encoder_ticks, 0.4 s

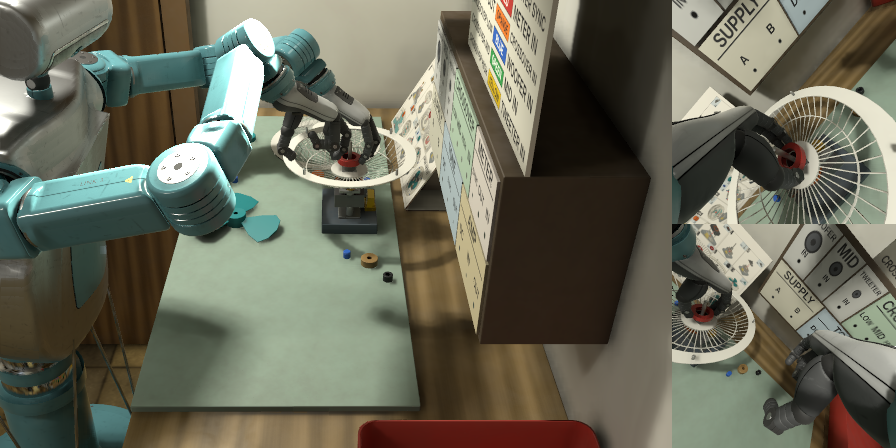R joints 116 12 -73 93 67 -99 72, 549 5 1057, 0 0 -100, 100 8 0, 40, tips 15 9 115, 15 84 117, 6 44 74. L joints 90 44 -59 102 59 -84 41, 612 208 953, 0 0 -100, -99 16 0, 39, tips 15 -19 124, 23 -72 125, 7 -74 125. Torso joints 191. Base. Camera 573 -1144 1671, 1 84 -54, 100 -1 1
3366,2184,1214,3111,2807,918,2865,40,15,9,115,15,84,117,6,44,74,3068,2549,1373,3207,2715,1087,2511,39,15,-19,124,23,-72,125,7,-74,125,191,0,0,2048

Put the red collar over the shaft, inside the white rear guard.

3366,2185,1215,3112,2807,917,2865,39,15,9,115,15,84,117,6,44,74,3054,2553,1370,3214,2705,1098,2516,24,16,-28,123,23,-68,124,6,-69,123,191,0,0,2048
